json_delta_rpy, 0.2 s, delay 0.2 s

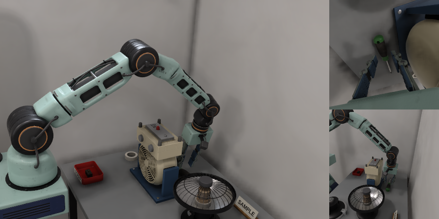R 614 91 69, -6 26 -96, -100 1 7, 46. Base. Camera -111 -945 841, 47 79 -40, 87 -48 7

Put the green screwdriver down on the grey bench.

{"arm": {"position": {"x": 6.3, "y": 0.0, "z": 49.8}}}
